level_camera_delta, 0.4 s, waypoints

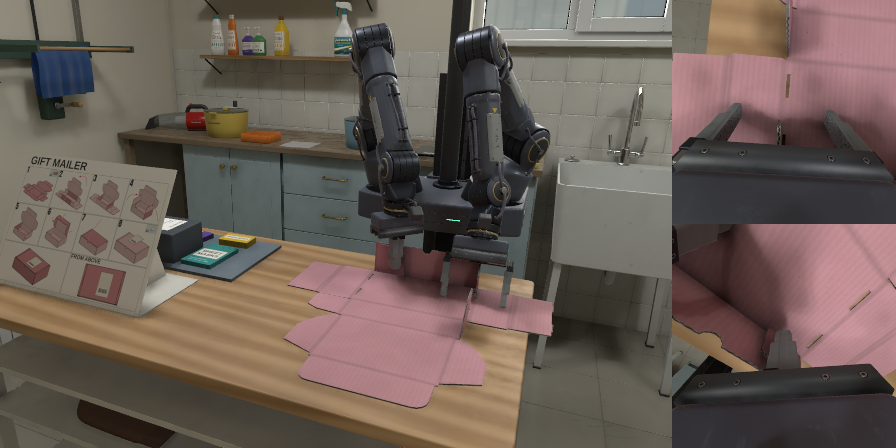R 140 458 1093, 0 100 0, -92 0 -39, 0. L 290 480 972, -19 87 -46, -92 0 38, 110. Base. Camera 498, 0 32 95, 100 -1 0

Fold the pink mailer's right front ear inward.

R447492485500500500500 L502511502498499501500 B500500500
